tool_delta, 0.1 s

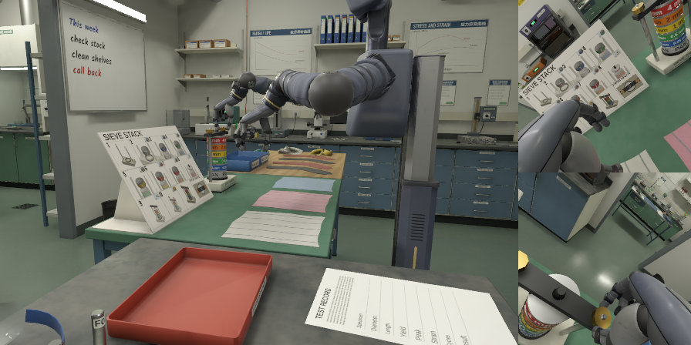R -155 80 1529, 0 100 -1, -96 0 27, 15, tips 13 26 124, 16 66 125, 6 45 70, -10 42 62, -22 41 56. L -15 118 1102, 0 100 0, 97 0 -26, 55, tips 15 -12 124, 24 -82 126, 6 -82 125, -10 -41 66, -22 -39 59. Base. Camera 1150, 0 18 98, 100 -1 0

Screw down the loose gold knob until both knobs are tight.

R501499499500500500502t502497499i498504500m500500500r500500500l501500499 L500500500500500500501t501500500i500500500m500500500r500500500l500500500 B500500500
